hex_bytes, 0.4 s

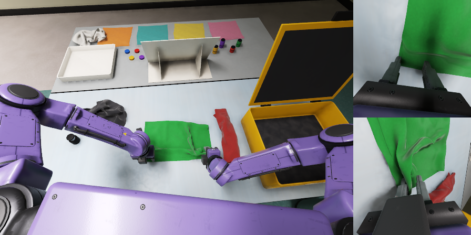R 148 743 234, -7 79 61, -2 -61 79, 22. L -144 756 204, 0 100 0, 100 0 4, 50. Base. Head 6 60. Camera 771, 0 87 50, 100 0 0

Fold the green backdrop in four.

7DD80D7F8800800800C578057D17FF80A802803615800800800800800
